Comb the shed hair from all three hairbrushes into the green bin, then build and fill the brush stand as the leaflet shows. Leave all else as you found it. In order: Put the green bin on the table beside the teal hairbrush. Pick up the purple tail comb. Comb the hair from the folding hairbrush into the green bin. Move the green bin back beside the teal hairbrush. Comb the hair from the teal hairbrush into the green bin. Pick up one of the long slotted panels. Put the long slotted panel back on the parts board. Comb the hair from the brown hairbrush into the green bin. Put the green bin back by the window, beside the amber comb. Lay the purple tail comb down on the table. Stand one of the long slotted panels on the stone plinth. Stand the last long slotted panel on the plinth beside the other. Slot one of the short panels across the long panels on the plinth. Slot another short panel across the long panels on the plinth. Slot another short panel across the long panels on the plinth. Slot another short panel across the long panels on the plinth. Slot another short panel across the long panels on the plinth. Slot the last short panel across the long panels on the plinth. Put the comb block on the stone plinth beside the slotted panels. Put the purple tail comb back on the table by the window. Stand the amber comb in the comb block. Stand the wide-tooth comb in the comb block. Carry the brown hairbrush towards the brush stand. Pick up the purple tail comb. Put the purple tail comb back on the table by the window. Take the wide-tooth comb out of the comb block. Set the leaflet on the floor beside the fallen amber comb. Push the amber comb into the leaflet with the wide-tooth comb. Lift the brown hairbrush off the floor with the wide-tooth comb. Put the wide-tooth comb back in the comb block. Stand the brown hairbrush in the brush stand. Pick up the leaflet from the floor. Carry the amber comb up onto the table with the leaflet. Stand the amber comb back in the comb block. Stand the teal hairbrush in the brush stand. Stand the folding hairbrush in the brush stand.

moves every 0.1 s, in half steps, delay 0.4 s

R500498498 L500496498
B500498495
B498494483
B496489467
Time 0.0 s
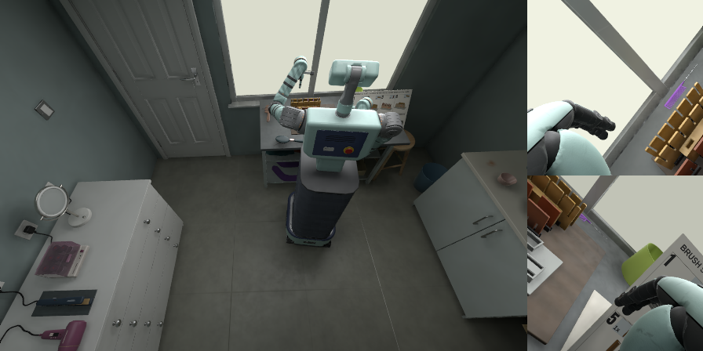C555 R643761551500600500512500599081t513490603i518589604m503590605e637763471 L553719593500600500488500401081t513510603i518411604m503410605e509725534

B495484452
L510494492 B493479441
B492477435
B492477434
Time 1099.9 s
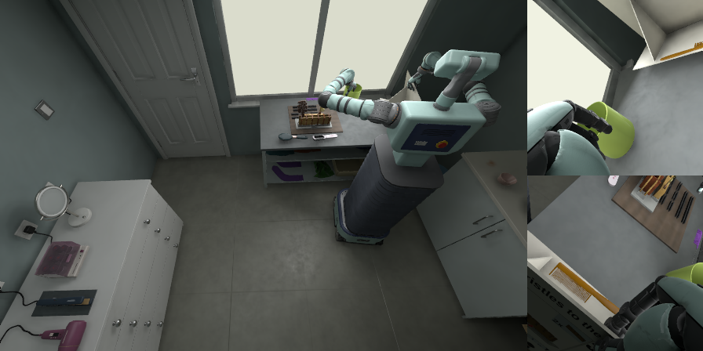C555 R748734586544589491413545519000t513532604i518542606m504544604e787693527 L644744594500600500427500432060t512510603i513411604m505464563e582701520

hold
hold
hold
hold
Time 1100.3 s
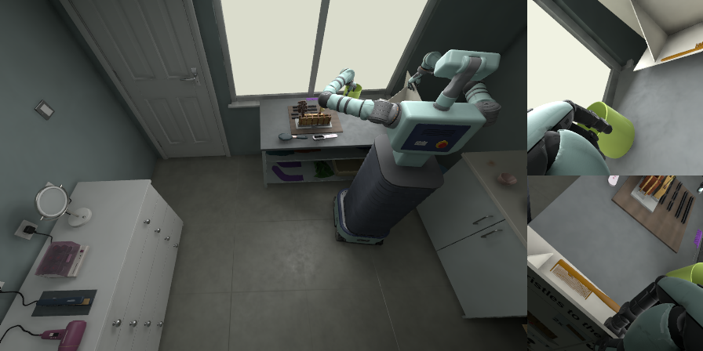C555 R748734586544589491413545519000t513532604i518542606m504544604e787693527 L644744594500600500427500432060t512510603i513411604m505464563e582701520

R490496495 Li500503501
R479496494500498500500 Lt500494501i500511498
R466494491 Lt500491499i500517489
R455494488500498500500 Lt500488494i500515487
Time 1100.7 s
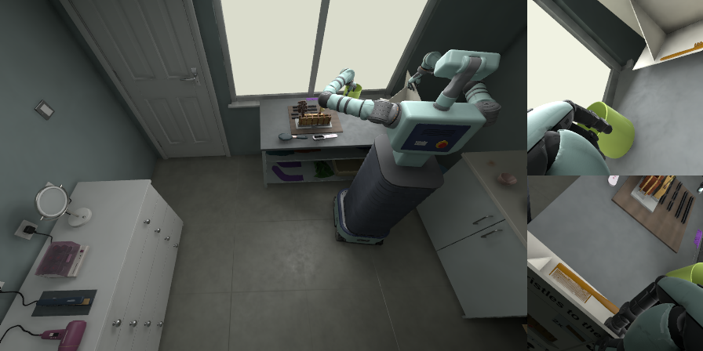C555 R748734586544589491413545519000t513532604i518542606m504544604e787693527 L644744594500600500427500432060t512510603i513411604m505464563e582701520

R448494486500496500500 Lt500487488i500510490
R448496486500496500500 Lt500489488i501510496
R448496486500496500500 Lt501489491i501510499
R448494486501496502500 Lt501490496i501505500
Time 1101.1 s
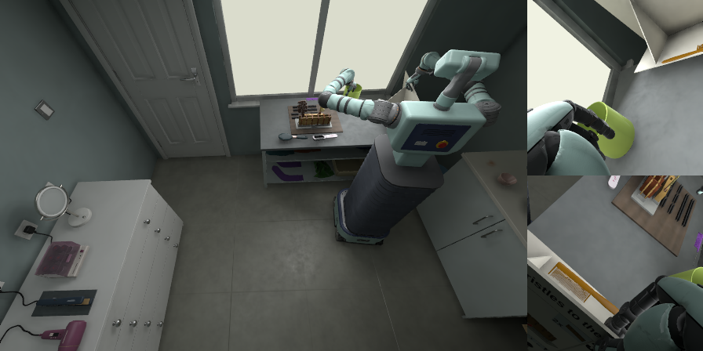C555 R744734586544589491413545518000t513532604i518542606m504544604e785693527 L644744594500600500427500432049t513505604i513424601m505464563e582701520

R448494486501496502500 Lt501492499i501504500
R448496486500496500500 Lt500496500
R448496486500496500500 L507502496500504500500t500499500
R448496488500496500500 L515510494500510500500t500499500i500501500
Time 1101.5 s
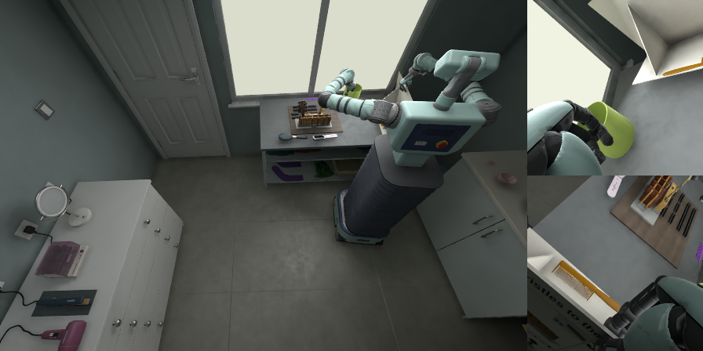C555 R732734583545589492412546515000t513532604i518542606m504544604e779693530 L643744594500600500427500432026t513489592i514438591m505464563e582701520

R455498488500496500500 L524520491500518500500t500498500
R464500490 L530530489500524500500t500498499i500503499m500500499
R479504494501498502500 L534532488500526500500t500498500i499500500m501500500
R492510494 L536532487500526500500t500497499i500503499
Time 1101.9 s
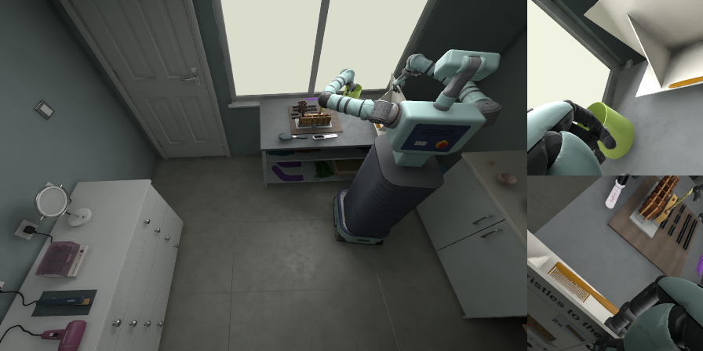C555 R720734581545589493412545512000t513532604i518542606m504544604e772692532 L644744594500600500426500433017t514482591i515441591m505464563e582702521

R498512494 L536534487500528500500t501499500i500499500
R501512496 L536534487502528499500
R501512498 L536532487502526499500m499500500
R499508498 L534532488500526500500i500499501
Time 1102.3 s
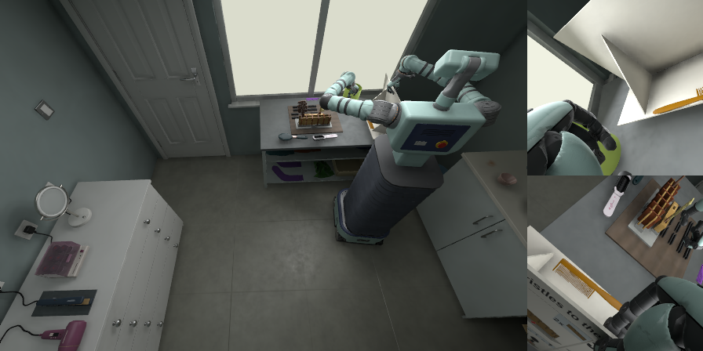C555 R712735580545589494411545510000t513532604i518542606m504544604e766693533 L650751592500600500416500446014t514480590i514443591m505464562e586706523

R495506497501500498500 L534534488500526500500
R491506497 L534534488501528502500
R485506498499500498500 L534534488501528502500
R485508498 L535532490500526500500
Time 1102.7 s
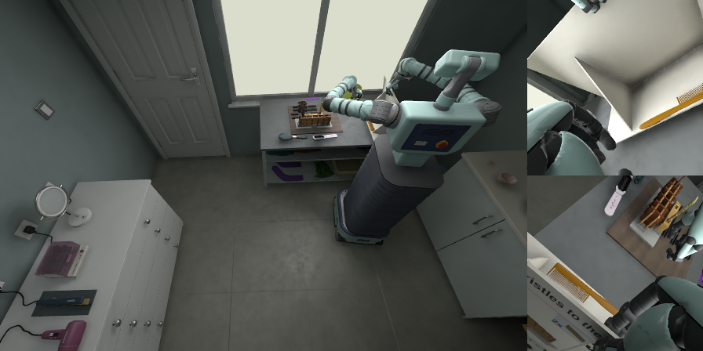C555 R711739579545589495411545510000t513532604i518542606m504544604e766695533 L657759590500600500407500464013t515479590i514442591m506464562e591712525

R484510496 L535532490500526500500
R482510497499498498500 L533530490502524499500
R483510499 L524522491502518499500
R483508499501500498500 L517512493501512502500
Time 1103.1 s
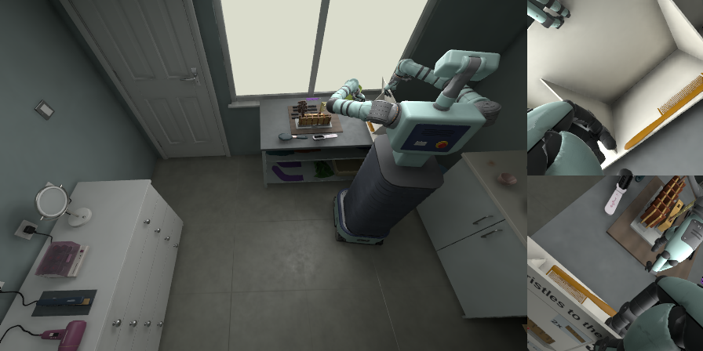C555 R709741580546589495412546510000t513532604i518542605m504544604e763695533 L664767587500600500401500485014t515479590i514442592m505464562e599718528

R482506497501500498500m500498499 L509504495501506502500
R484506496
R487504498
R493500498
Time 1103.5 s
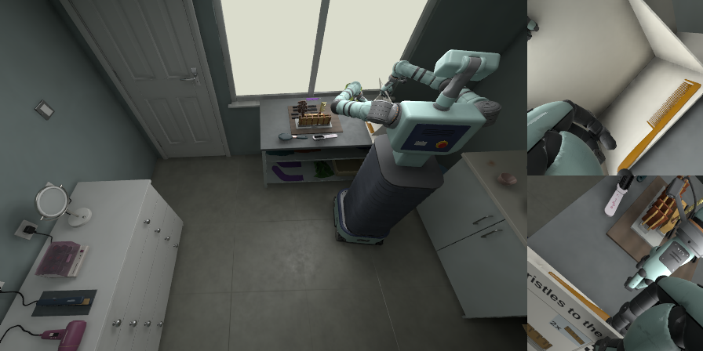C555 R704743580547588494412547509000t513532604i518542605m504544604e758696533 L671774586501600500400501502014t515479590i514442592m505464562e606722530

R497498497
hold
hold
hold
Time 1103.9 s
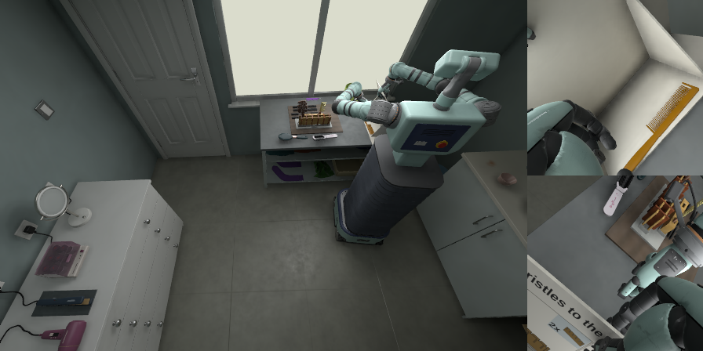C555 R700745580548587495413549509000t513532604i518542605m504544604e753697533 L672775586500600500400500505014t515479590i514442592m505464562e608722530

L508504498
L516516497500498500500
L528530496500496500500
L537542497500494500500
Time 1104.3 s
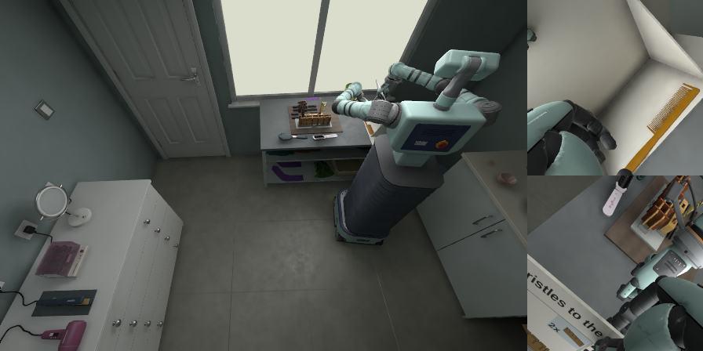C555 R700745580548588495413548509000t513532604i518542605m504544604e753697533 L672775586500600500400500505014t515479590i514442592m505464562e608722530

L543548498500492500500
L545550497502492499500
L543548498502494501500
L539544497502496501500
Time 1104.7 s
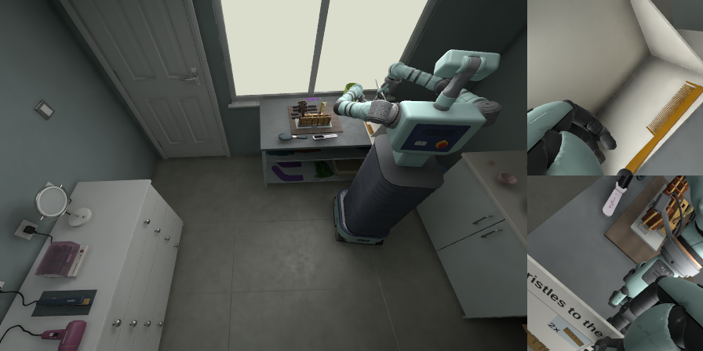C555 R700745580548588495413548509000t513532604i518542605m504544604e753697533 L676781585500600499400500503014t515479590i514442592m505464562e611724530

L533538499
L529530498
L522520498
L513510496
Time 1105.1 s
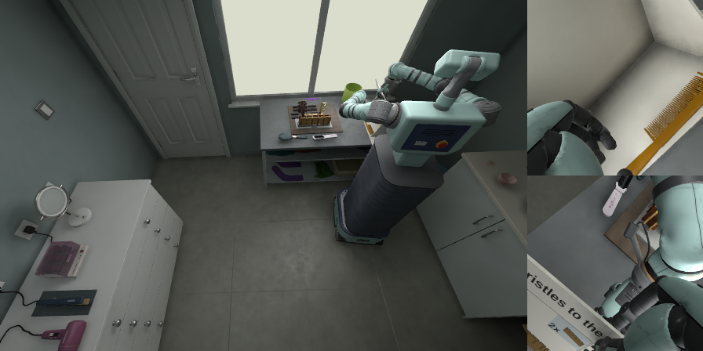C555 R700745580548588495413548509000t513532604i518542605m504544604e753697533 L685793586500600499400500498014t515479590i514442592m505464562e621729530

L505502496
L501498498500498500500
hold
hold
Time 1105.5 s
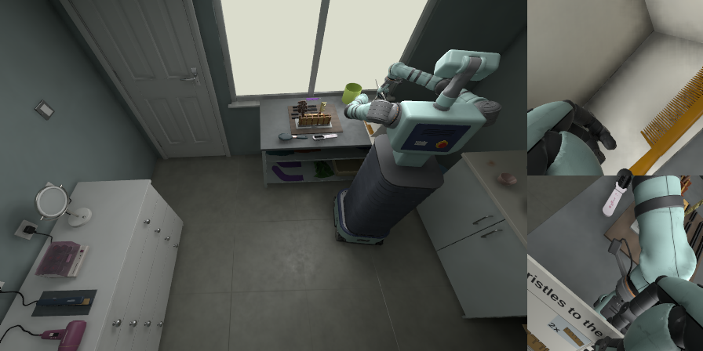C555 R700745580548588495413548509000t513532604i518542605m504544604e753697533 L691799586500600500400500498014t515479590i514442592m505464562e629732530

L501502498
L503510497
L503518495
L503522495
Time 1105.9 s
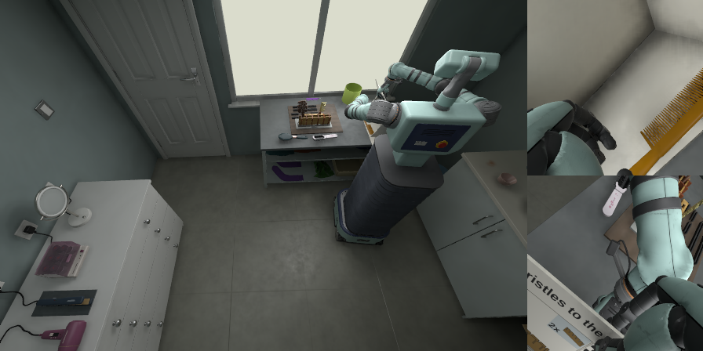C555 R700745580548588495413548509000t513532604i518542605m504544604e753697533 L691800586500600500400500497014t515479590i514442592m505464562e630732530

L503518497
L503514497
L505510496
L505506496
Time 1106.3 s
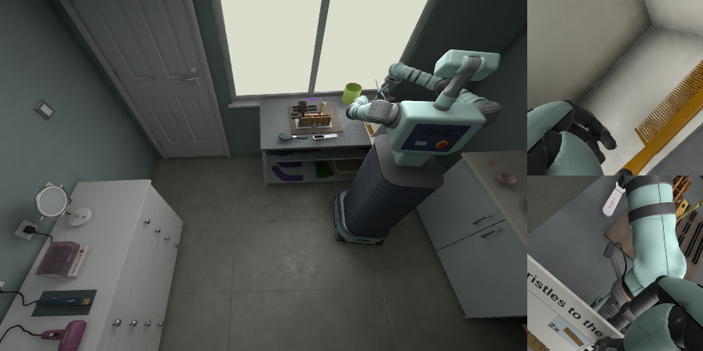C555 R700745580548588495413548509000t513532604i518542605m504544604e753697533 L691803585500600500400500497014t515479590i514442592m505464562e632733530

L503502497
L501500498
L501500498
hold
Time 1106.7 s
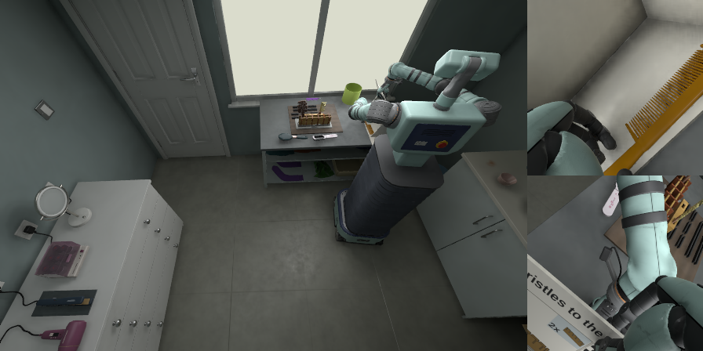C555 R700745580548588495413548509000t513532604i518542605m504544604e753697533 L692807585500600500400500497014t515479590i514442592m505464562e636733529

Lt499500500i499499501
hold
Lt500497500i500502501
Lt500495500i500504501
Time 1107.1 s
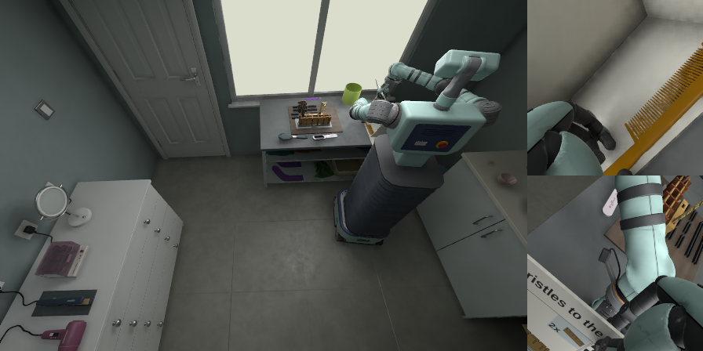C555 R700745580548588495413548509000t513532604i518542606m504545604e753697533 L692808585500600500400500497013t515479590i515443591m505464562e638733529

hold
Li500504500
Lt500498500i500504500
Li500504501
Lt500498500i500504501
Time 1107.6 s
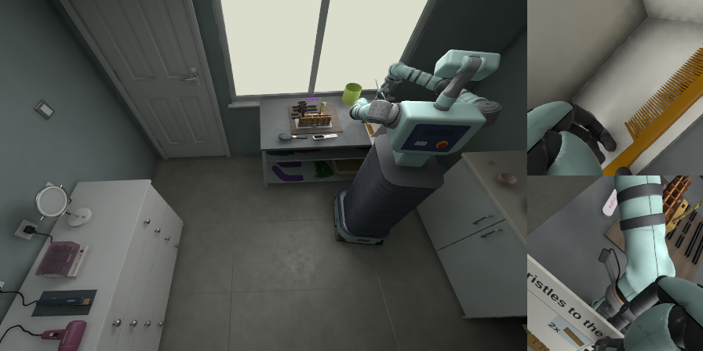C555 R700745580548588495413548509000t513532604i518542606m504545604e753697533 L693808586500600500400500497009t514476590i515445591m505464562e638733529

Lt500498501i500504501
Lt500502500i500500501
Lt500499499i500502499m500500499
Lt501498498i501503498m500500498
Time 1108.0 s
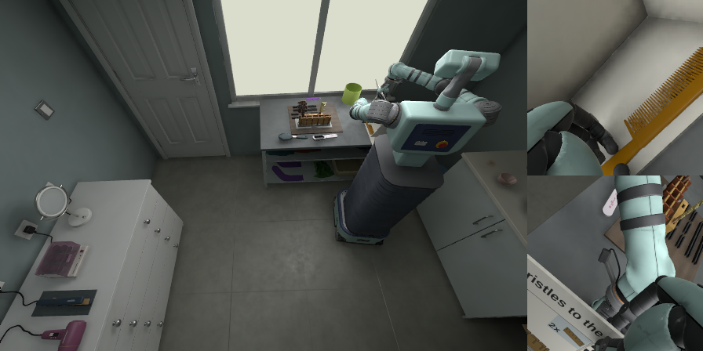C555 R700745580548588495413548509000t513532604i518542606m504545604e753697533 L693808586500600500400500497004t514474590i515449591m505464562e638733530

Lm500500497
Lt501497499
Lm500500497
Li500503500
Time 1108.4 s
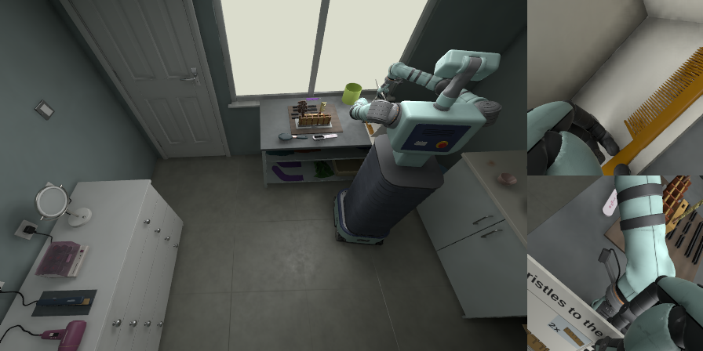C555 R700745580548588495413548509000t513532604i518542606m504545604e753697533 L693808586500600500400500497004t514474590i515450591m505464562e638733530

Lm500500498
Rt501514495m500496499 Lm500499498
hold
hold
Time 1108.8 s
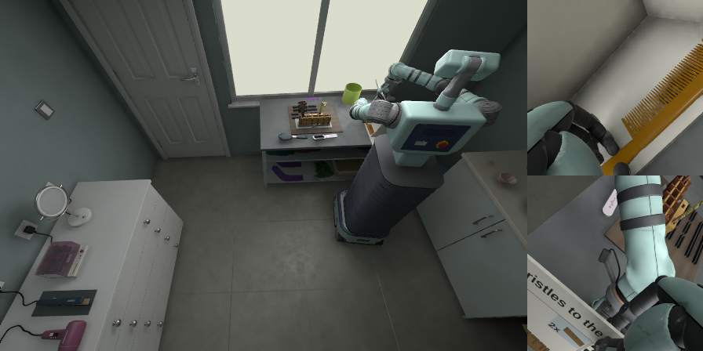C555 R700745580548588495413548509000t513532604i518542606m504545604e753697533 L693808586500600500400500497003t515473590i516451590m505464558e638733530

L499500496
hold
hold
hold
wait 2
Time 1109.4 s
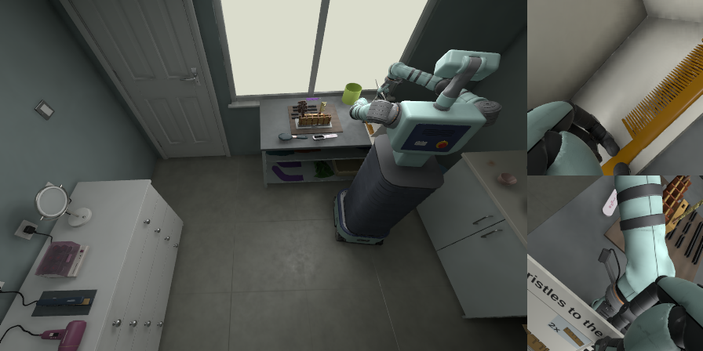C555 R700745580548588495413548509000t513532604i518542606m504544605e753697533 L693808586500600500400500497004t515473590i515451591m505463556e638733530

L499498496
L499494496
L499490496
L499486496
L499484496
L499480496
L497478497t500496499i501504498
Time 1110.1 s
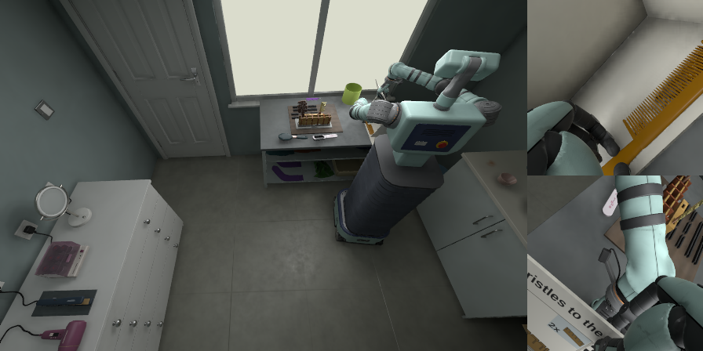C555 R700745580548588495413548509000t513532604i518542606m504544605e753697533 L693807586500600500400500497004t515473590i515451591m505463556e638733529

L495478497
L497480497
L497484497t500494498i501505498m500500499
L499488496
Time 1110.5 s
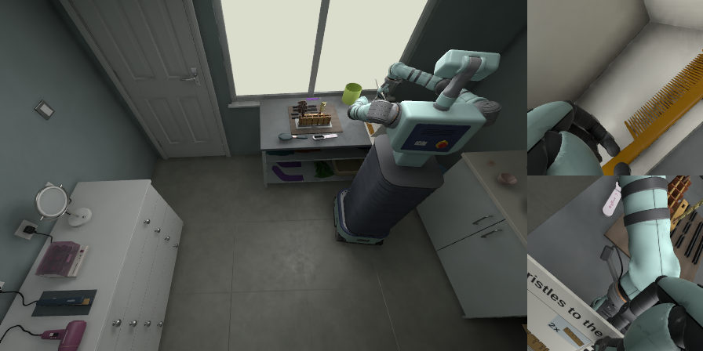C555 R700745580548588495413548509000t513532604i518542606m504544605e753697533 L692804585500600500400500497004t515473590i515451591m505463556e635733530

L499492496t500493497i500506497m500500498
L499494498
Rt501513495m500496497
hold
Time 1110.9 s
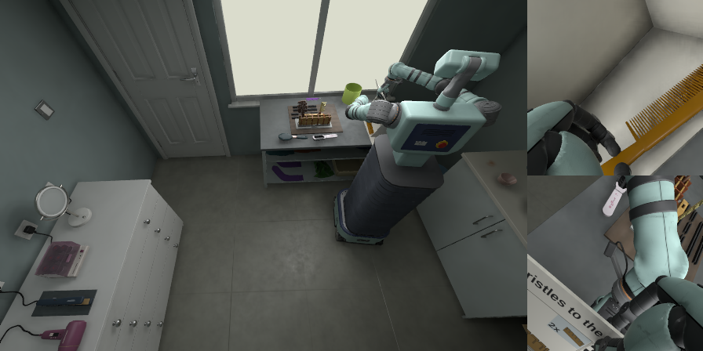C555 R700745580548588495413548509000t513532604i518542606m504544605e753697533 L691801585500600500400500497004t515473591i516451591m505463556e631733530

Li501506497m500499499
L499494496
L499490496
L495488497
L493484498
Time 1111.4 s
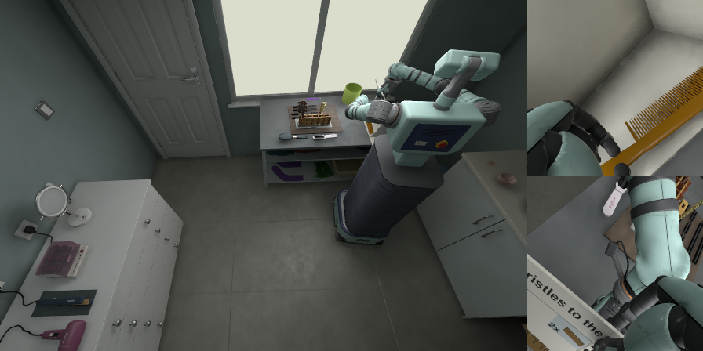C555 R700745580548588495413548509000t513532604i518542606m504544604e753697533 L691801585500600500400500497003t514473591i515451592m505463554e631733530

L491480497
L488478495
L482480497
L476482497e476492503
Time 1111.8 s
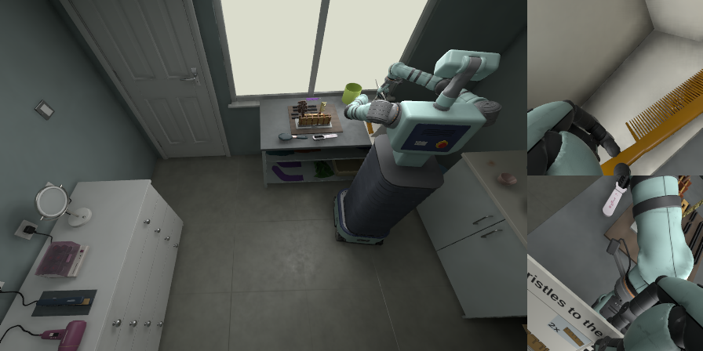C555 R700745580548588495413548509000t513532604i518542606m504544604e753697533 L690799585500600500400500497004t514473591i515451592m505462553e629732530

L472484496e471492502
L468484497
L466484498
L467484495
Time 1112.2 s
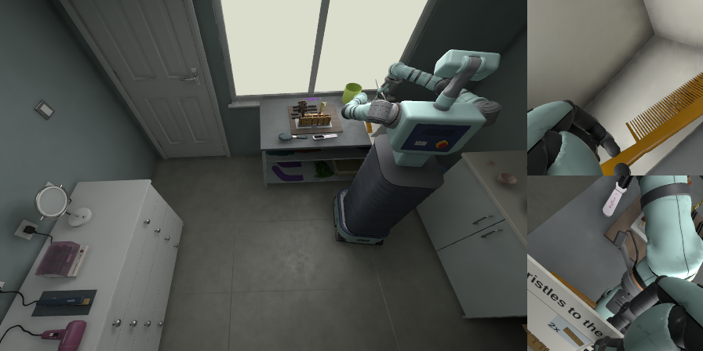C555 R700745580548588495413548509000t513532604i518542606m504544604e753697533 L687795585500600500400500497004t514473591i515451592m505462553e625732529

L470484496
L472486498
L480490497
L489492497
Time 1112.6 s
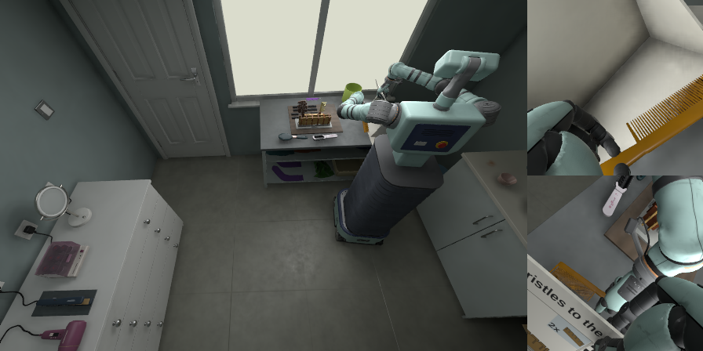C555 R700745580548588495413548509000t513532604i518542606m504544604e753697533 L679793585500600500400500497004t514473591i515451591m505462553e617730529

hold
L499496496
hold
hold
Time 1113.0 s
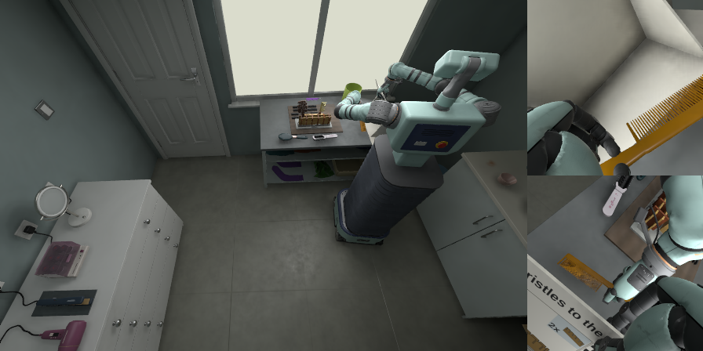C555 R700745580548588495413548509000t513532604i518542606m504544604e753697533 L674791585500600500400500497004t514473591i515451591m505462553e612729528

L494486500500498500500
L484470501500494500500
L471454502500488500500
L461440503498484499500
L457434502498482499500
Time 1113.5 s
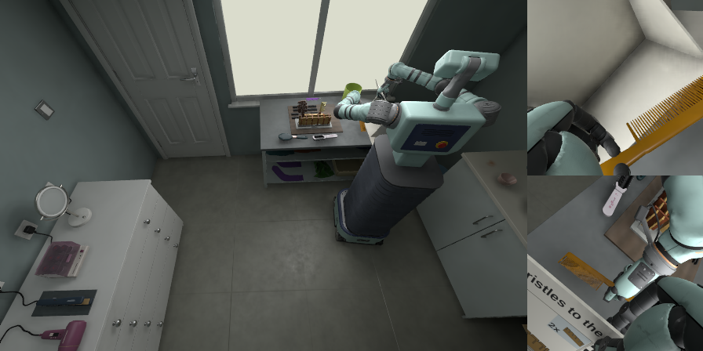C555 R700745580548588495413548509000t513532604i518542606m504544604e753697533 L673791585500600500400500497004t514473591i515451591m505462553e612729528

L457432502498482499500
R505494496 L457432504498482499500
R510492497 L457432504498482499500
R518488497 L457432504498480499500
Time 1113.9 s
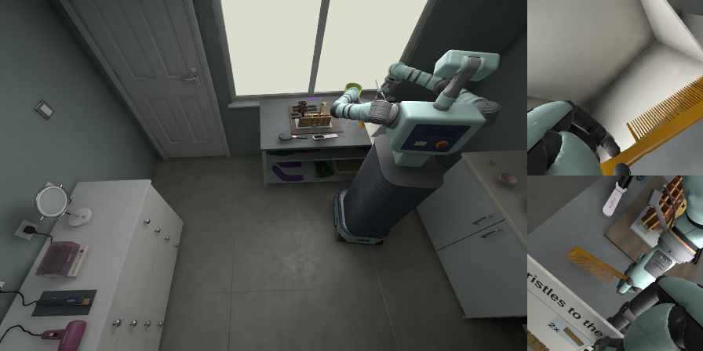C555 R700745580548588495413548509000t513532604i518542606m504544604e753697533 L667782586500600499401500489004t514473591i515451591m505462553e604725526

R528484496501500502500 L455434503498478499500
R536480495501500504500 L451436504496476499500
R541478496501502504500 L447436505496474499500
R537478499 L443438504496470499500
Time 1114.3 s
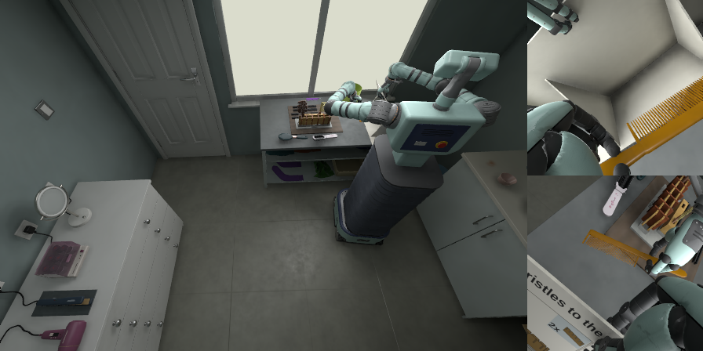C555 R700745580548588495413548509000t513532604i518542606m504544604e754697533 L657767587501600498403501475004t514473591i515451591m505462553e593717524

R530474504499504502500 L439440506498468499500
R518470511499506502500 L439440506498470499500
R510468518500510500500 L441438505496470499500
R501470516500518500500 L442438507496468499500
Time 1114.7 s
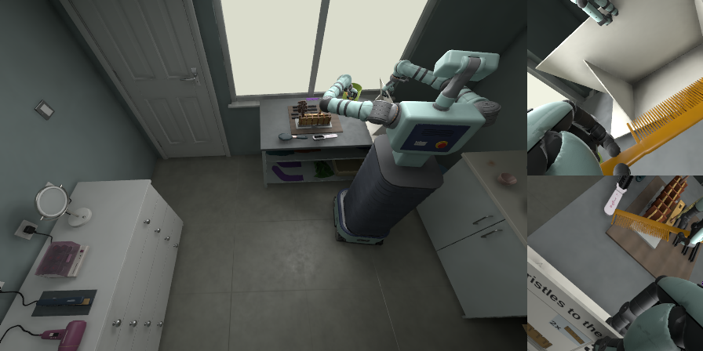C555 R707742580546589495412546510000t513532604i518542606m504544604e762696533 L646754588503600496410501457004t514473591i515451591m505462553e584708520

R496476516500526500500 L442440507498468499500
R495484510500534500500m500497499 L443440504498470499500
R493490506502540499500 L443438504496470499500
R492494502502544499500 L447444503496472499500
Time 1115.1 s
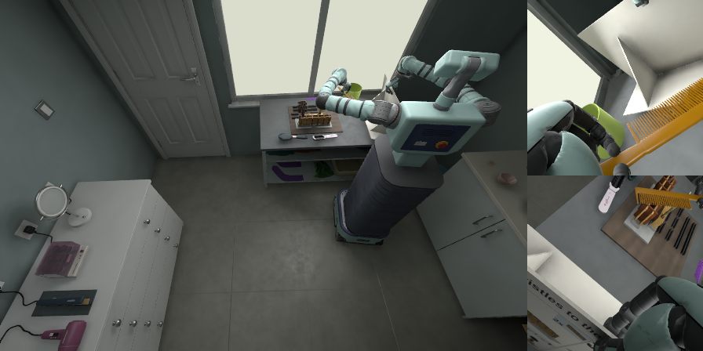C555 R711736582545589493412545514000t513532604i518542606m504544604e764693533 L633741590505600495422500437004t514473591i515451591m505462553e577699515

R490494503500544500500 L457452502498476501500
R490492503500544500500 L473468502500484500500
R492494502502544499500 L487484500500492500500
R492496500502544499500
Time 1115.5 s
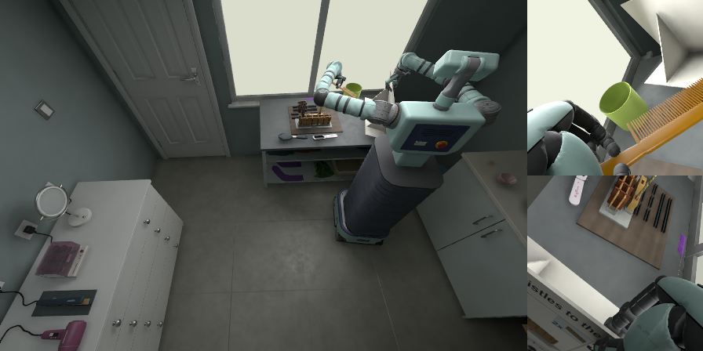C555 R710734585542589483417545532000t513532604i518542605m504544604e762690534 L621730592507600494437500422004t514473591i515451591m505462553e572689510

R493496496500544500500
R493496492500544500500
R492496488501544502500
R492498488501544502500
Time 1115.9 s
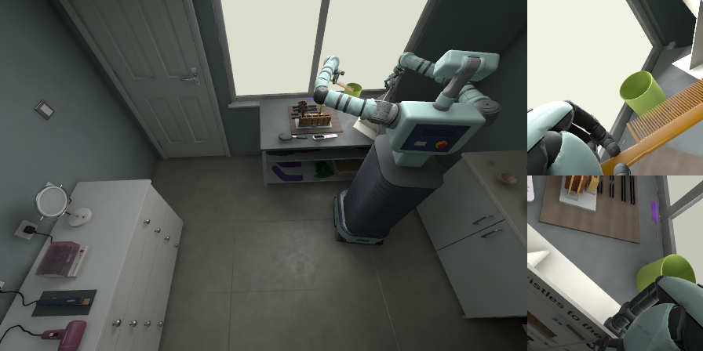C555 R707733586535589470433546558000t513532604i518542606m504544604e760688534 L613722593509599493450499413004t514473591i515451591m505462553e571684508

R494498487500544500500
R494498485500544500500
R494498487500542500500
R494500487500540500500
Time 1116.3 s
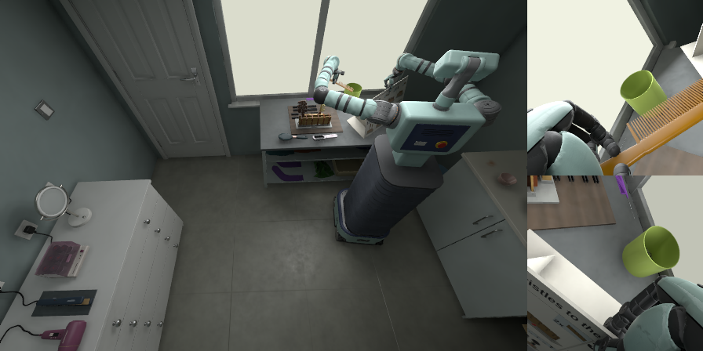C555 R704733585521589460459545579000t513532604i518542606m504544604e761686534 L612722593509599493451498413004t514473591i515451591m505462553e571684508

R495502489500534500500
R498508492500524500500
R500512494500512500500
R501514496500506500500 Lt502493497i501505498
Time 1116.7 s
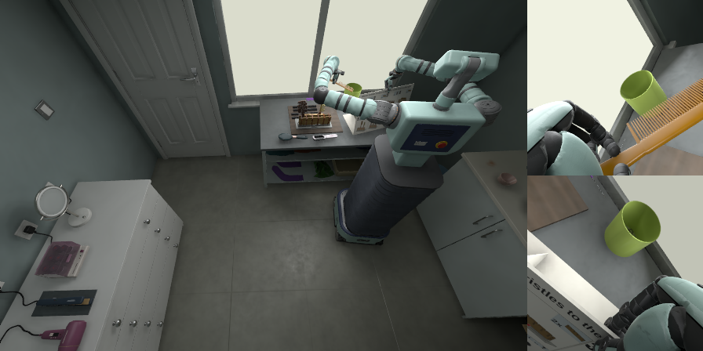C555 R702734582507589455487545588000t513532604i518542605m504544604e761684534 L612722593509599493451498413004t514473591i515451591m505462553e571684508

R501514498
R502512501
R502508506
R502510514498500501500
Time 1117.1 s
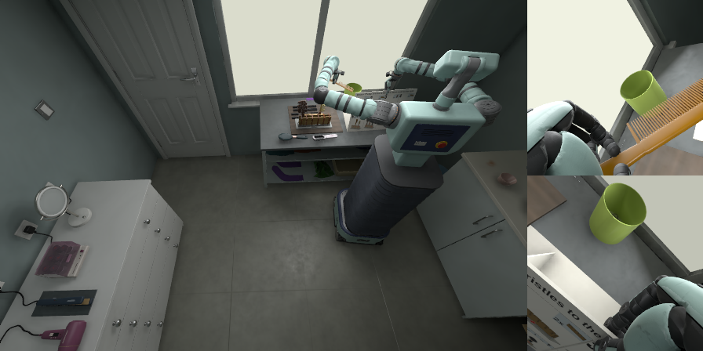C555 R701737581498589455504545589000t513532604i518542606m504544604e761683534 L612722593509599493451498413004t514473591i515451591m505462553e571684508

R502512520 L501496498
R503516524498500501500
R503516524498500501500
R503516524498500501500
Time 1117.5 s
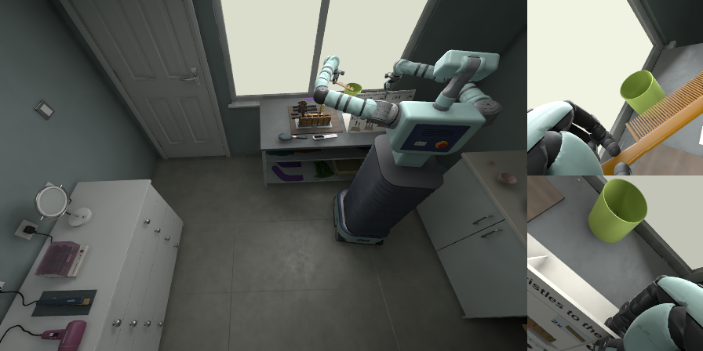C555 R701740582498589455505546589000t513532604i518542605m504544604e760685534 L612721593509599493451499413004t515473591i515451592m505462553e571684508

R502516522498498501500
R503512516
R502506508500500500500
R501500502
